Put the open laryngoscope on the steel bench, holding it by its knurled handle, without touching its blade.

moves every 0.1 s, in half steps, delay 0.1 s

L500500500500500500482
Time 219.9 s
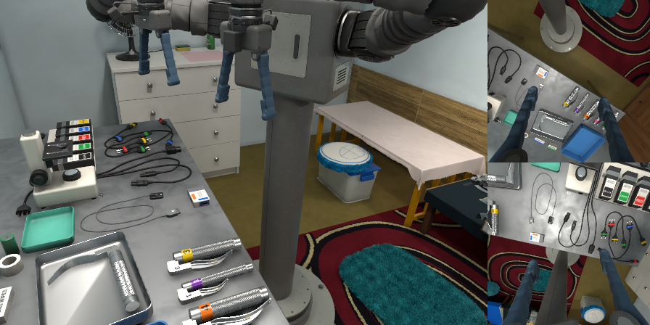C529 R446563484500600500430500571124e395523546 L502563428500600500571500429124e579503395

L494506494500496500500
L483514486500490500464
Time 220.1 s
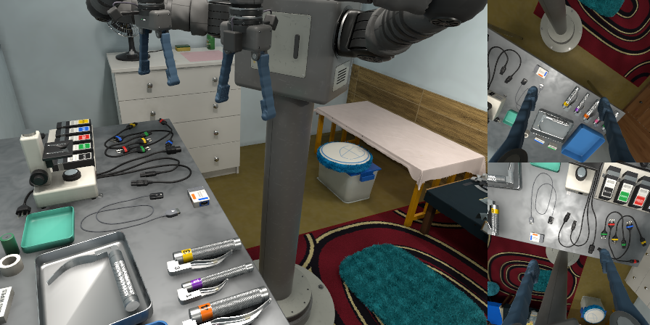C529 R446563484500600500430500571124e395523546 L502564428500600500571500430106e579503395

L464528470501480503500
L444544455501470503478
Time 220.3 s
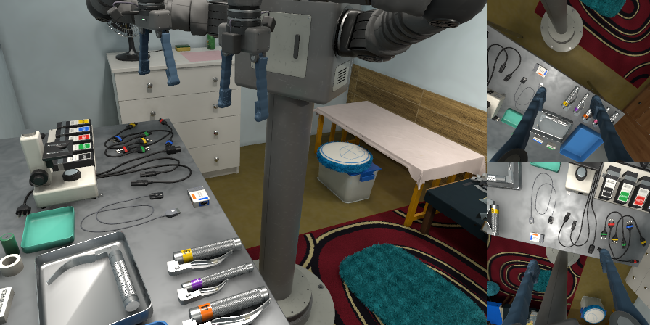C529 R446563484500600500430500571124e395523546 L500565427500600500574500433088e578504395

L429556440500460504500
L420564432500454504480
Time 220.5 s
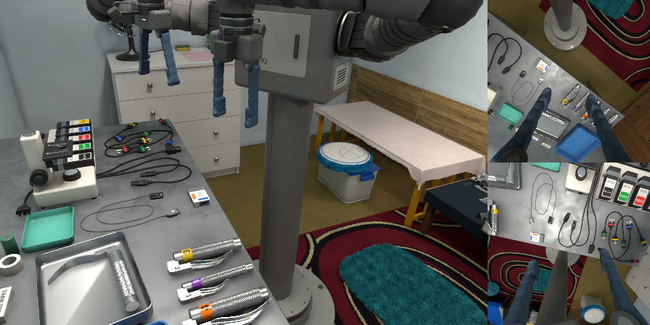C529 R446563484500600500430500571124e395523546 L495569422499600501580501440070e574507395

L416568430498452506500
L416568427500452507480
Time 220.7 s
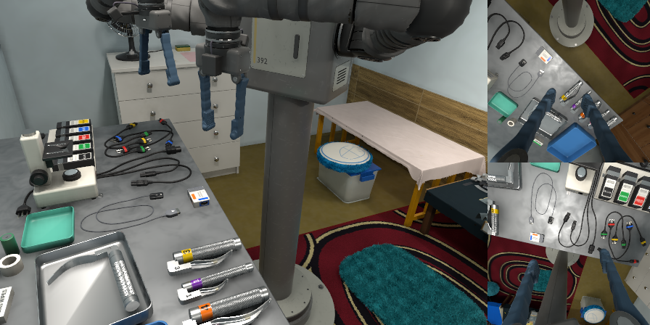C529 R446563484500600500430500571124e395523546 L486576415497600500589503455047e570510394

L414568426500452507500
L414568426498450506500
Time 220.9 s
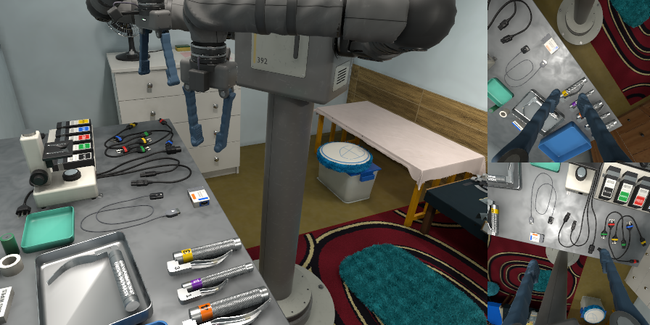C529 R446563484500600500430500571124e395523546 L481580411496600500593504464034e566514394

L413570428498450506500
L413570428498450506500
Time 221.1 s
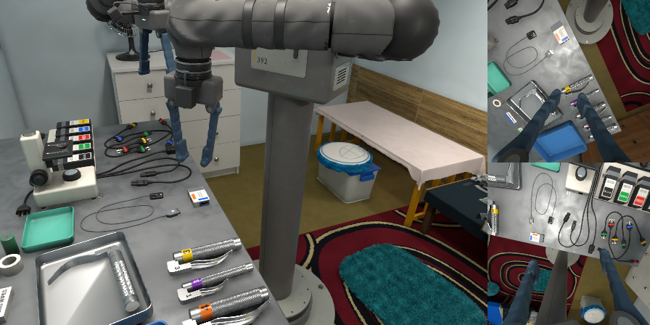C529 R446563484500600500430500571124e395523546 L474586405495600500597505477034e560518395

L414570426498450506500
L414570426498450506500
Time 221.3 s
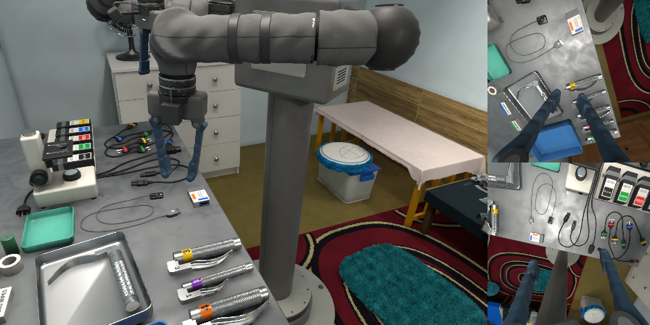C529 R446563484500600500430500571124e395523546 L467591399494600499599506491034e554522396

L416572427498450506500
L416574430497452508500
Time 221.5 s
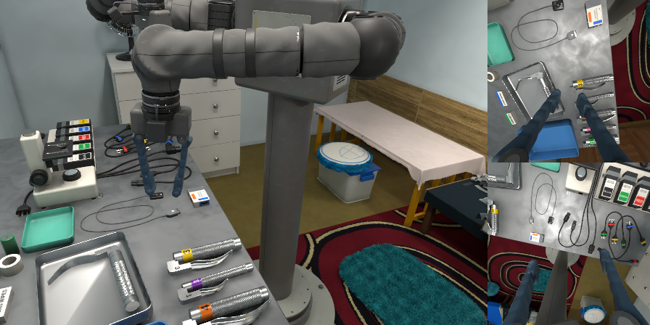C529 R446563484500600500430500571124e395523546 L460597393493600499600507505034e548527398

L420580432497452508500
L422584436497452508500
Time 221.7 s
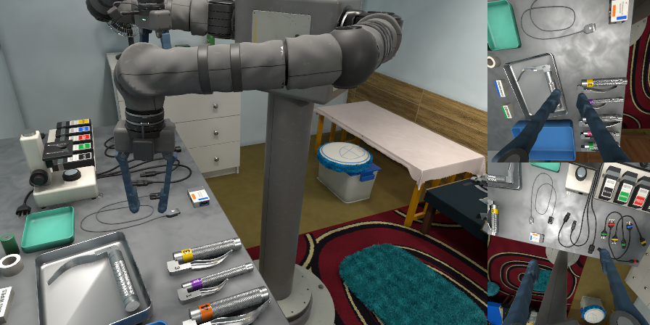C529 R446563484500600500430500571124e395523546 L454603388492600498598508518034e541531401

L431592441498452506500
L441598451498452506500
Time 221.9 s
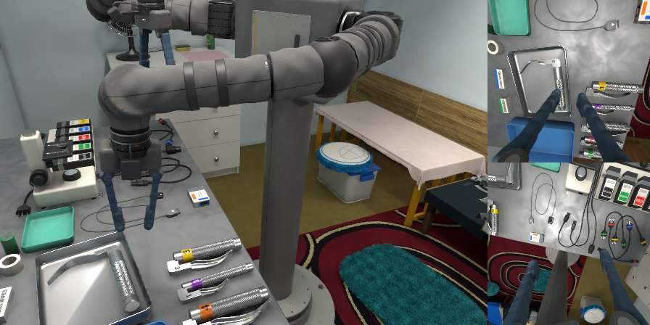C529 R446563484500600500430500571124e395523546 L448610383491600497594509531034e534537406

L459590464498460506500
L475574479497472505500
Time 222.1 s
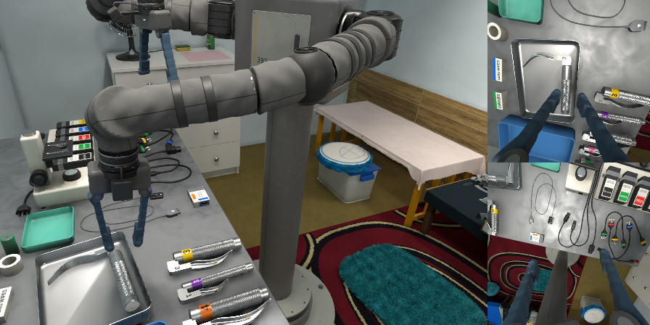C529 R446563484500600500430500571124e395523546 L444618380491599496590510543034e528542411

L488550490
hold
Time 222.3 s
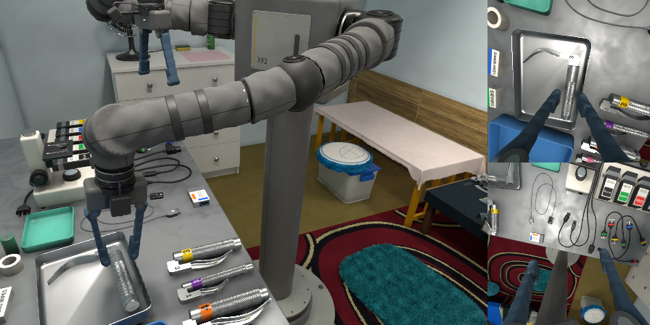C529 R446563484500600500430500571124e395523546 L443623379490599495587511548034e526545413

hold
hold
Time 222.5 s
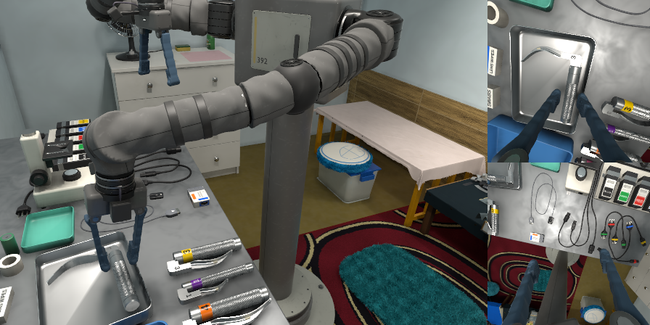C529 R446563484500600500430500571124e395523546 L442625378490599494587512549034e525546413

hold
L496512495499500502500
L493522493498502503500
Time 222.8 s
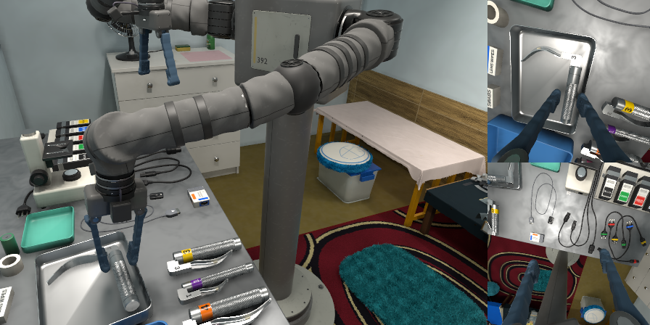C529 R446563484500600500430500571124e395523546 L442625378489599494587512549034e525546413

L493530496
L495530497
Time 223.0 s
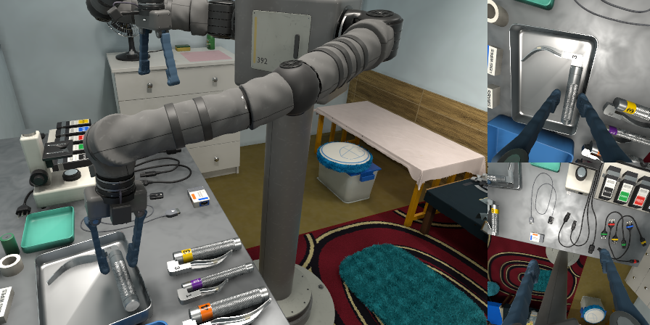C529 R446563484500600500430500571124e395523546 L441627378488599493587513548034e525548414

L492524495
L485514493
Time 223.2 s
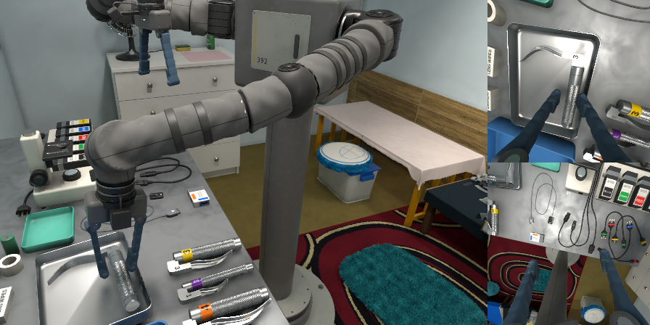C529 R446563484500600500430500571124e395523546 L441630377488599493587514548034e524549415

L489508495
L498510499
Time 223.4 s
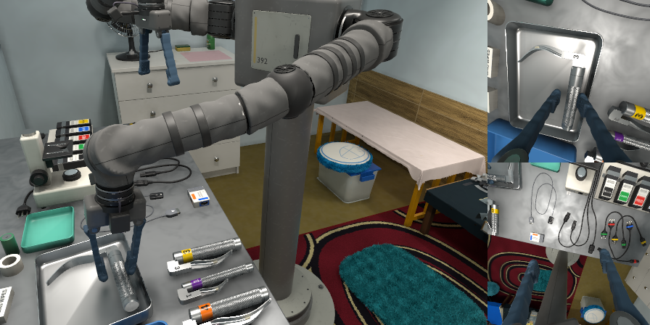C529 R446563484500600500430500571124e395523546 L440630377488599494587514548034e521549418

L503516502
L504522500
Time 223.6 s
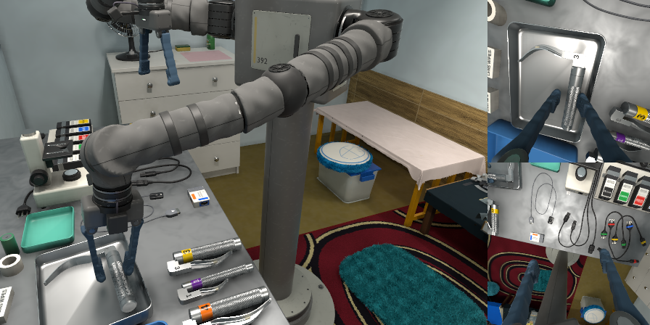C529 R446563484500600500430500571124e395523546 L440630377488599494587514548034e521550418

L502526501
L500520500
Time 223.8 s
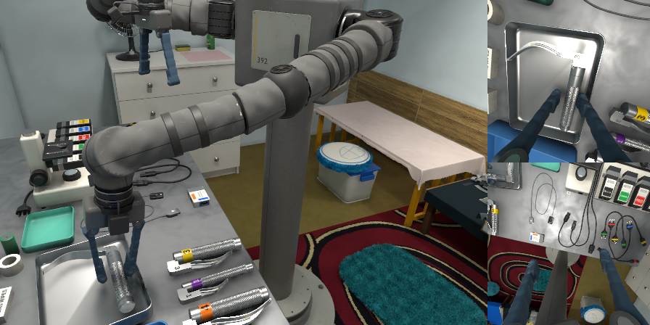C529 R446564484500600500430500571124e395523546 L440632377488599493587514548034e521551418

hold
hold
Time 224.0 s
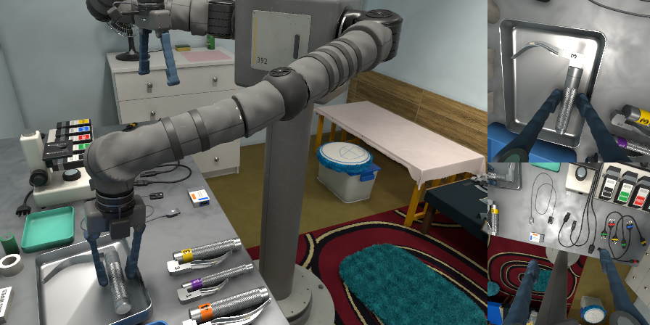C529 R446563484500600500430500571124e395523546 L440634377488599493587514548034e521552419

L500502500
L500500500500500500466
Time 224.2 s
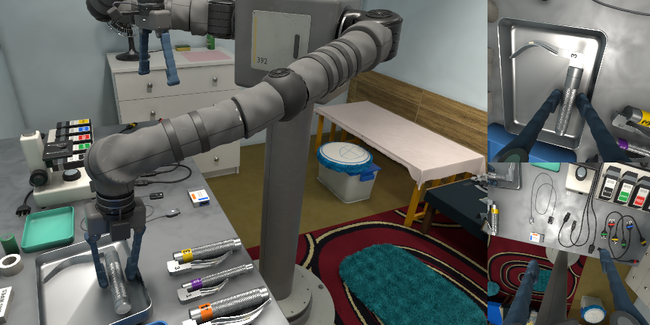C529 R446563484500600500430500571124e395523546 L440634377488599493587514548034e521552419

hold
hold
hold
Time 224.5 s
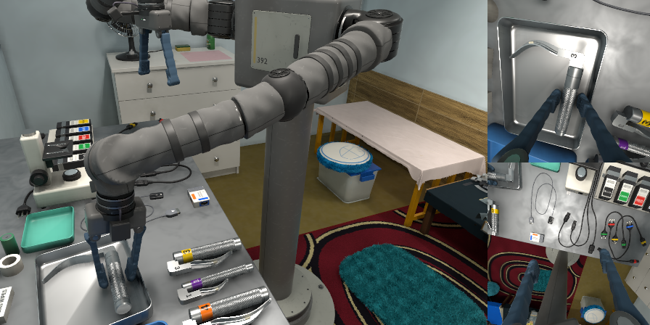C529 R446563484500600500430500571124e395523546 L440634377488599493587514548034e521552419

hold
hold
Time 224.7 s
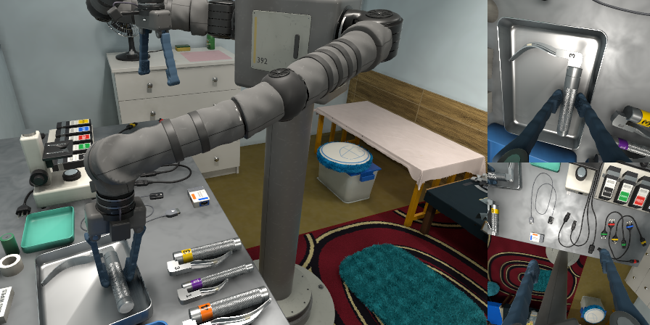C529 R446563484500600500430500571124e395523546 L440634377488599493587514548027e521552419

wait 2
L500486500
L500470500
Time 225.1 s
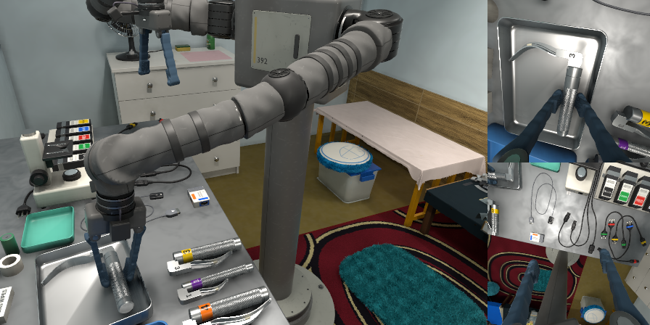C529 R446564484500600500430500571124e395523546 L440634377488599493587514548026e521552419

L502444501
L503426502500498500500
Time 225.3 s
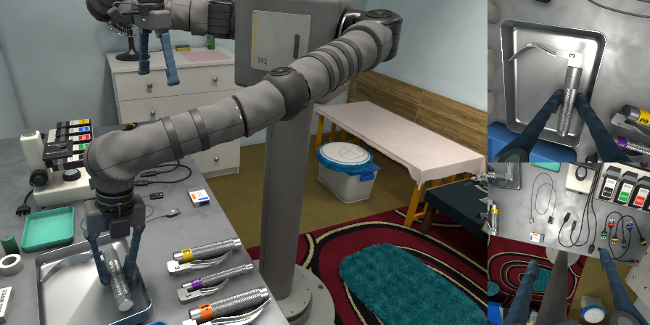C529 R446563484500600500430500571124e395523546 L440630377488599493587514548026e522550417

L508418510500486500500e537458460
L513420520502472501500
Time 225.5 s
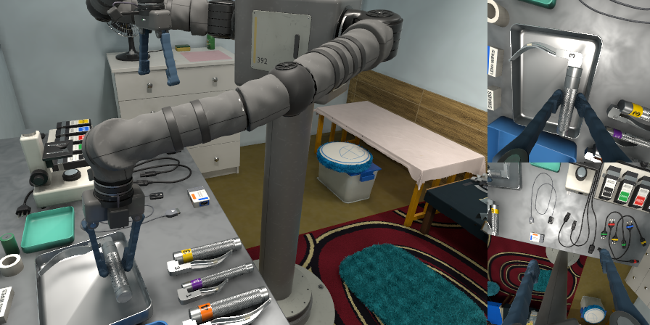C529 R446564484500600500430500571124e395523546 L441624378488599492586514549026e525546414

L522432533502462501500
L531444544502456501500
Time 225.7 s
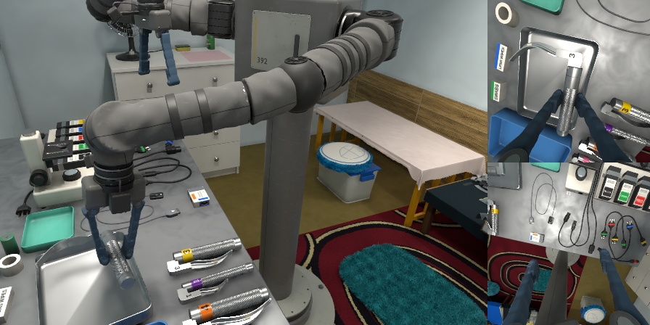C529 R446563484500600500430500571124e395523546 L442618380488599491580514558026e529543410

L537460554501454498500
L542474560501454498500
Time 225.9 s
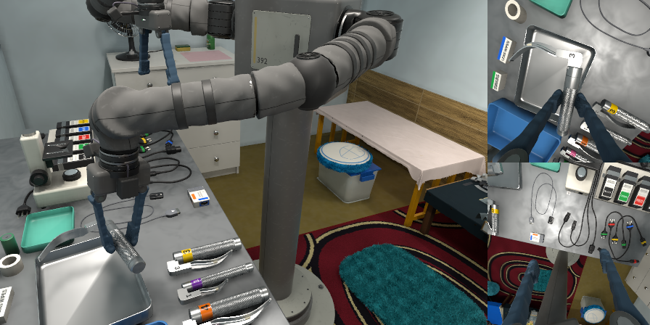C529 R446563484500600500430500571124e395523546 L445614384489599490572515568026e533541406

L543486563501454498500
L545494564502454501500
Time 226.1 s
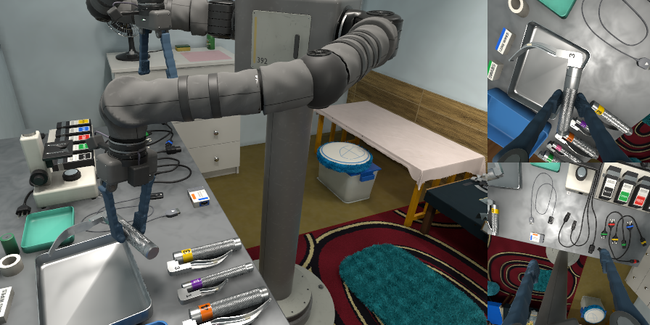C529 R446564484500600500430500571124e395523546 L449613390491599488560515578026e537539404

L545498567502454501500
L545500567503454499500
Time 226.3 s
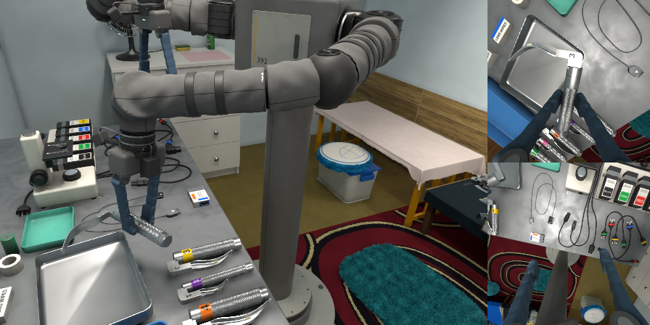C529 R446564484500600500430500571124e395523546 L453613395492599487549515586026e540539402

L545498567501454498500
L543500566501452498500
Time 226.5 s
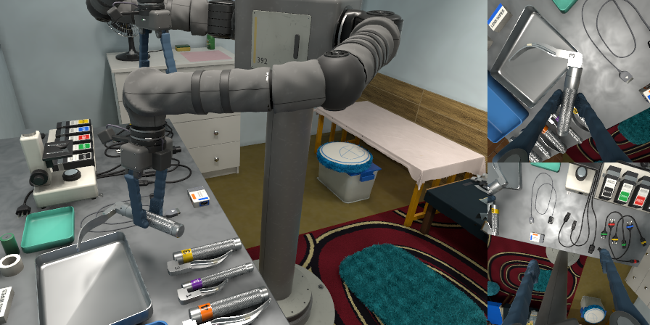C529 R446564484500600500430500571124e395523546 L456613399494599487541514590026e542539401

L543502566501452498500e517512492
L543508566501454498500
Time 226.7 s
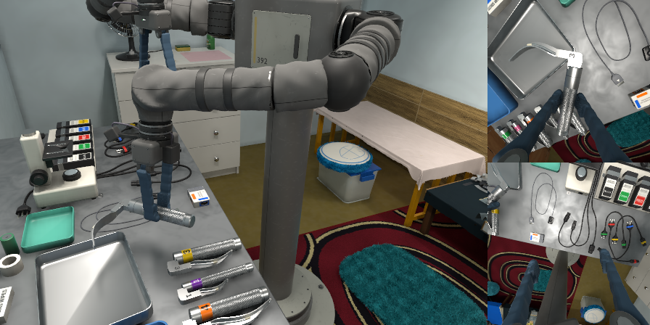C529 R446564484500600500430500571124e395523546 L459613405496599486528514595026e544540400

L543516563500454500500
L541526559500454500500
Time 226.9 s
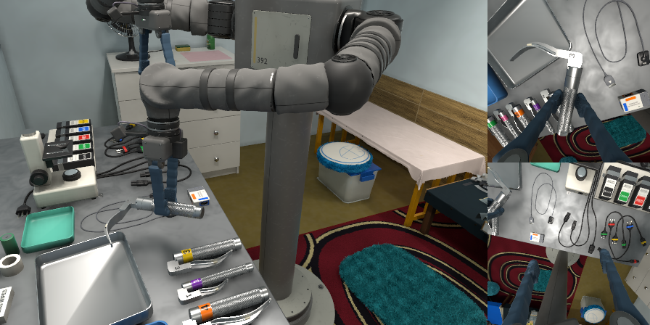C529 R446564484500600500430500571124e395523546 L463614410498599486516514598026e545541400

L535540553500454500500
L527550543501456498500
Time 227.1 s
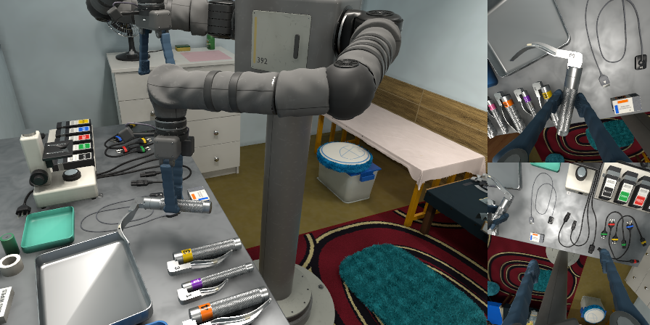C529 R446563484500600500430500571124e395523546 L466618415500599486499514599026e546544399

L518550528501464498500
L511542516500476500500
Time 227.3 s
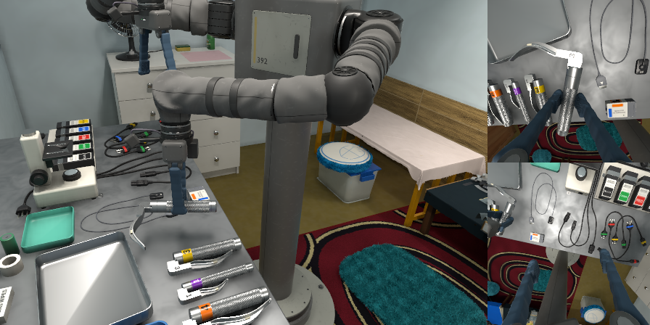C529 R446563484500600500430500571124e395523546 L468621417501599486491514599026e546547400

L505526508500486500500
hold
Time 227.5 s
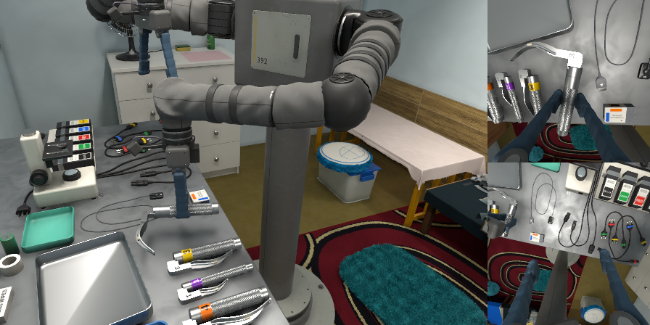C529 R446563484500600500430500571124e395523546 L468624418502599486486514598026e546550401

L500504500
hold
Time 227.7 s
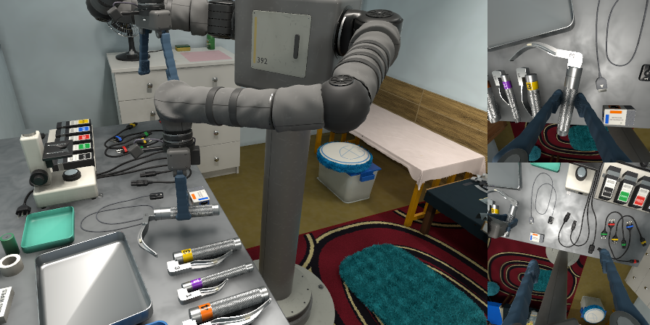C529 R446564484500600500430500571124e395523546 L468625418502599486485514598026e545550401

hold
hold
L500510500
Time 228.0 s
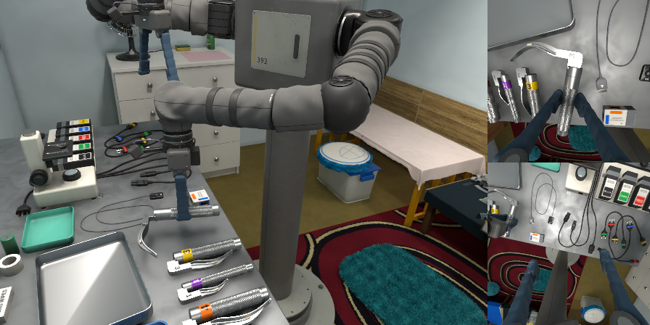C529 R446563484500600500430500571124e395523546 L468625418502599486485514598026e545550401

L499524502
L499538502
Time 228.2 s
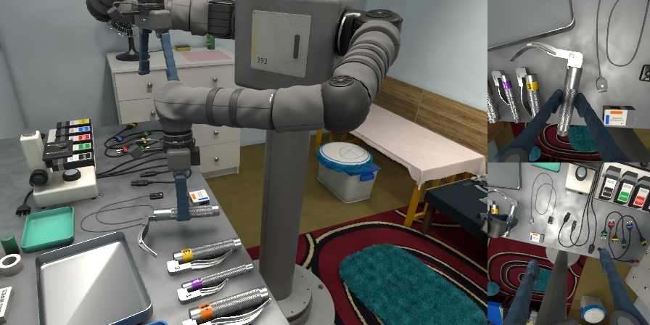C529 R446563484500600500430500571124e395523546 L468626418502599486485514598026e545551401

L499544502
L500540500
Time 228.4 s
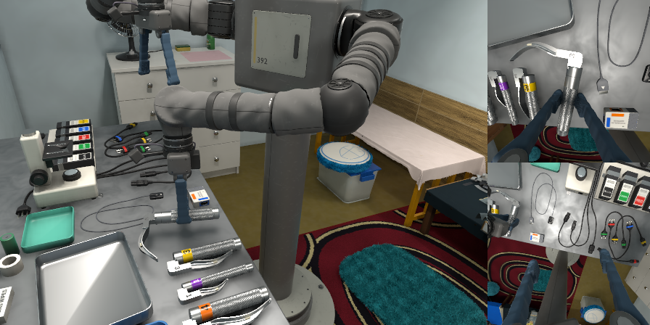C529 R446563484500600500430500571124e395523546 L468629418503599486485514598026e545553402

L500534500
L500524500
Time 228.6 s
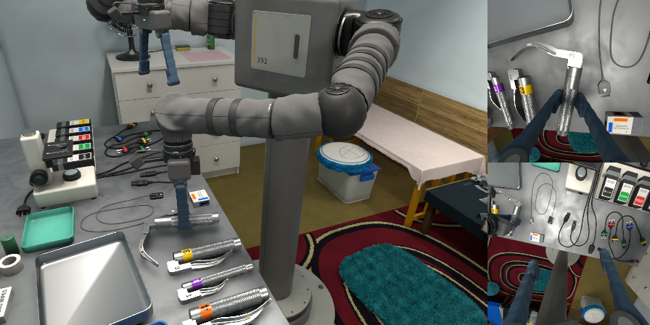C529 R446563484500600500430500571124e395523546 L468633418503599486485514598026e545555402

L500516500
L500508500
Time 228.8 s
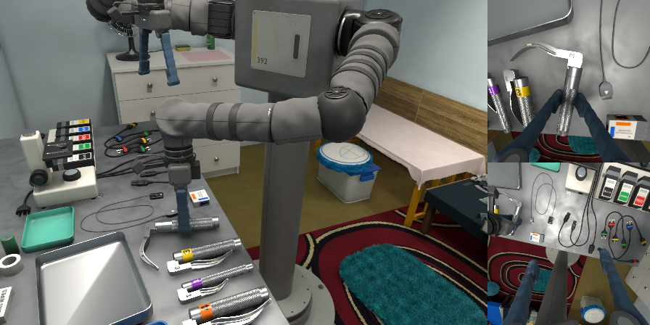C529 R446563484500600500430500571124e395523546 L468635418502599486485514598026e545556402

hold
hold
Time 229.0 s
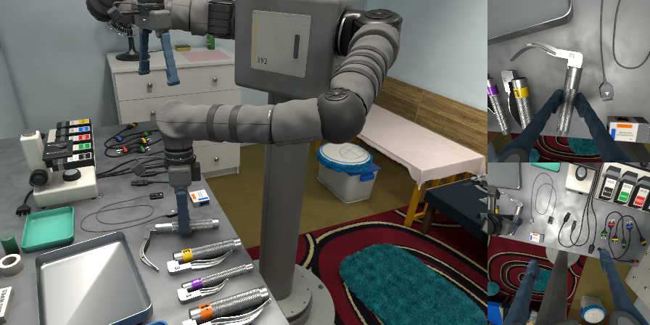C529 R446563484500600500430500571124e395523546 L468635418502599486485514598026e545556402

L500504500500500500519
hold
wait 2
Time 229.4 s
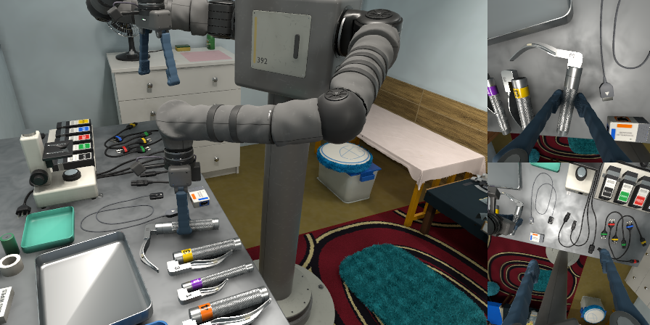C529 R446563484500600500430500571124e395523546 L468635418502599486485514598032e545556402

hold
hold
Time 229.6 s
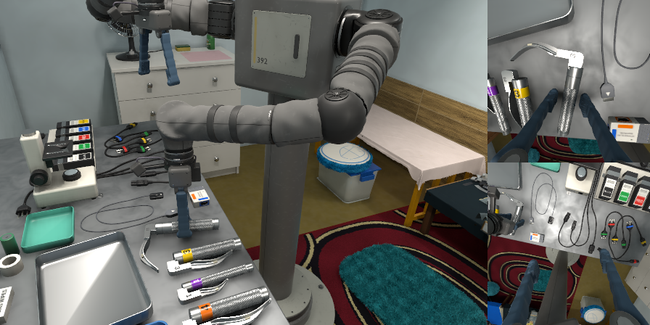C529 R446563484500600500430500571124e395523546 L468635418502599486485514598045e545556402

L499494502
L499482502
L500456500
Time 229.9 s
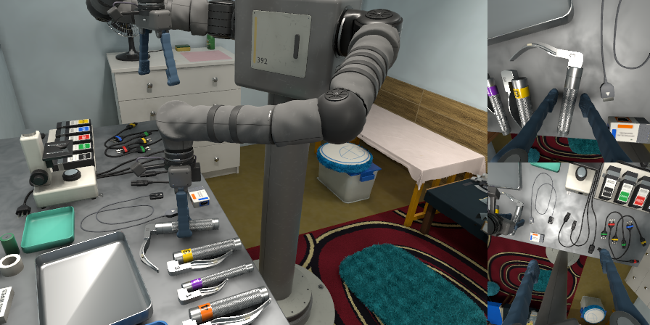C529 R446563484500600500430500571124e395523546 L468635418502599486485514598046e545556402

L501428498e502462489
L501402498
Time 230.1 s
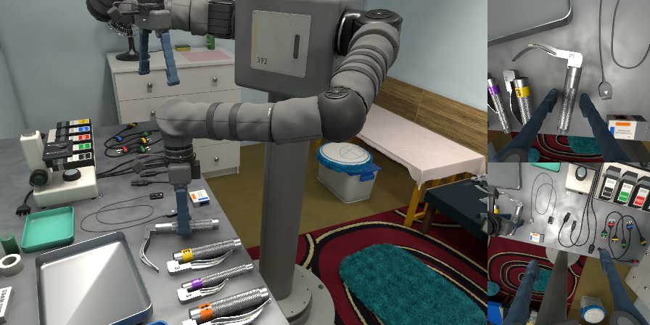C529 R446563484500600500430500571124e395523546 L468630418502599486485514598046e545553401

L500382500
L500378500
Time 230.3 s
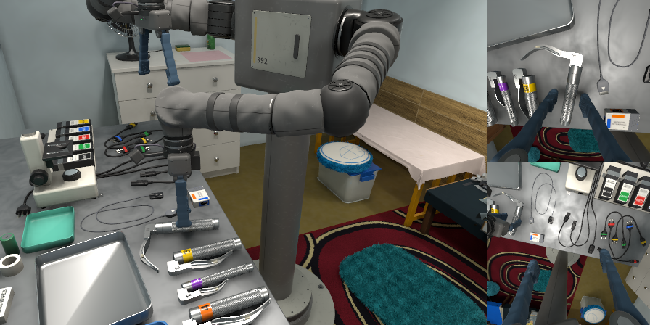C529 R446563484500600500430500571124e395523546 L468623418502599486485514598046e546548400

L500386500
L500406500
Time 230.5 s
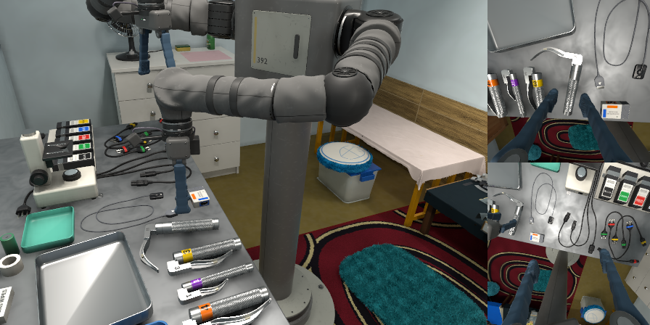C529 R446563484500600500430500571124e395523546 L468613418501599486485514598046e546541399

L502432501
L500458500
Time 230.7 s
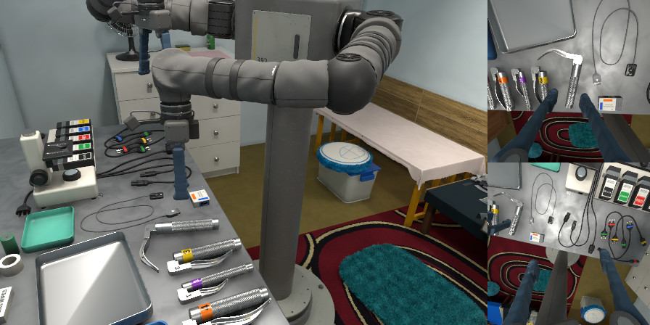C529 R446563484500600500430500571124e395523546 L468605418502599486485514598046e546537399

hold
L500492500
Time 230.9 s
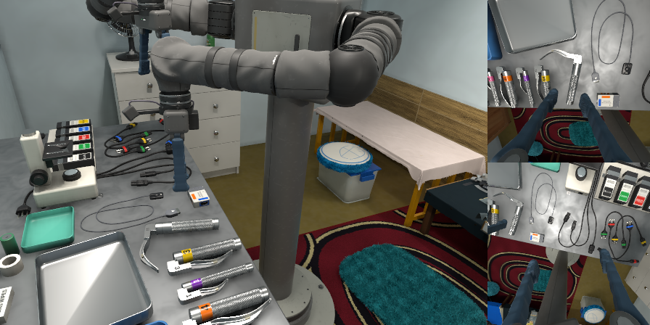C529 R446563484500600500430500571124e395523546 L468602418502599486485514598046e546535399

hold
hold
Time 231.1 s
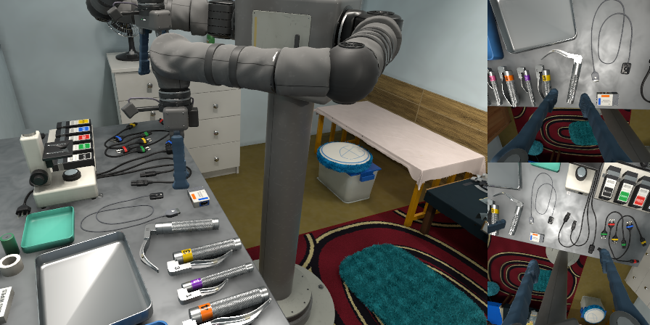C529 R446563484500600500430500571124e395523546 L468602418502599486485514598046e546535399

hold
hold
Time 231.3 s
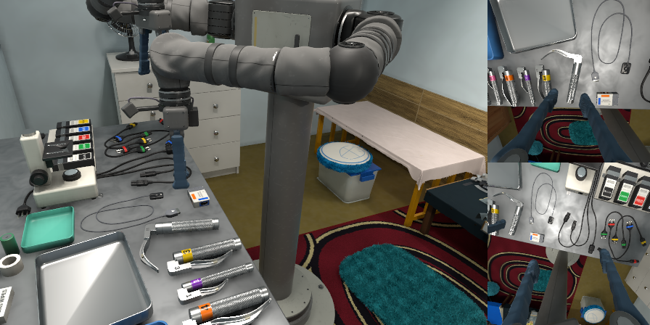C529 R446563484500600500430500571124e395523546 L468602418502599486485514598046e546535399

hold
hold
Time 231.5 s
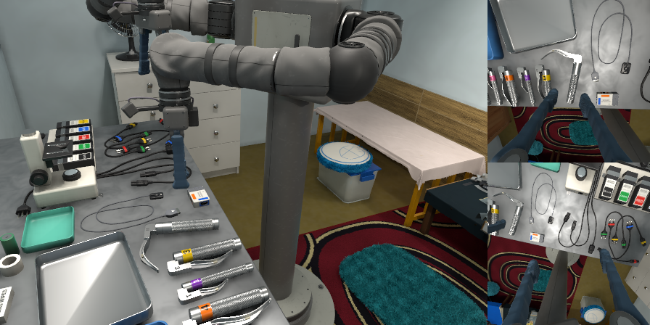C529 R446563484500600500430500571124e395523546 L468602418502599486485514598046e546535399

hold
hold
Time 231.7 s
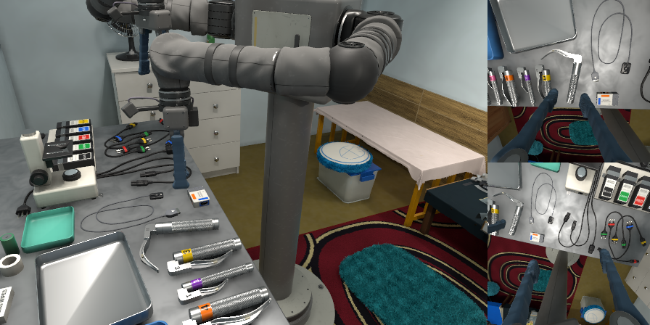C529 R446563484500600500430500571124e395523546 L468602418502599486485514598046e546535399

hold
hold
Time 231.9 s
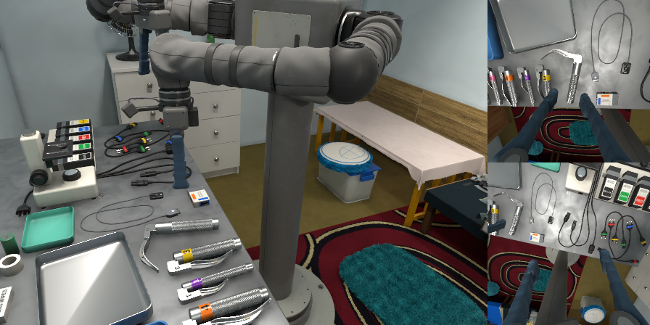C529 R446563484500600500430500571124e395523546 L468602418502599486485514598046e546535399

done
